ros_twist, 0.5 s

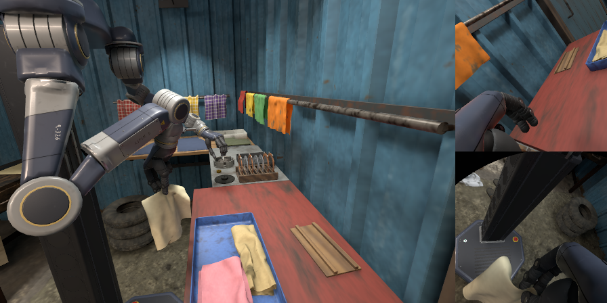R 226 -125 1019, 21 -18 -96, -74 61 -27, 0, tips 15 44 122, 24 54 125, 5 53 123, -10 43 56, -22 42 51. L 403 316 972, 27 -27 -93, -66 65 -38, 45, tips 15 -17 124, 24 -77 125, 6 -77 125, -10 -40 66, -21 -39 60. Base. Camera 359 -689 1290, 8 95 -29, 99 -10 -5

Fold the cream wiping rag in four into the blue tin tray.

right_twist: {linear: {x: -0.027, y: -0.001, z: -0.014}, angular: {x: 0.01, y: 0.01, z: 0.65}}
right_gripper: {position: 0.000}
right_thumb: {thumb_x: 0.000, thumb_y: 0.000, thumb_z: 0.000}
right_index: {index_x: 0.000, index_y: 0.000, index_z: 0.000}
right_middle: {middle_x: 0.000, middle_y: 0.000, middle_z: 0.000}
right_ring: {ring_x: 0.000, ring_y: 0.000, ring_z: 0.000}
right_little: {little_x: 0.000, little_y: 0.000, little_z: 0.000}
left_twist: {linear: {x: 0.000, y: 0.000, z: 0.000}, angular: {x: 0.00, y: 0.00, z: 0.00}}
left_gripper: {position: 0.045}
left_thumb: {thumb_x: 0.000, thumb_y: 0.000, thumb_z: 0.000}
left_index: {index_x: 0.000, index_y: 0.000, index_z: 0.000}
left_middle: {middle_x: 0.000, middle_y: 0.000, middle_z: 0.000}
left_ring: {ring_x: 0.000, ring_y: 0.000, ring_z: 0.000}
left_little: {little_x: 0.000, little_y: 0.000, little_z: 0.000}
cmd_vel: {linear: {x: 0.000, y: 0.000}, angular: {z: 0.000}}
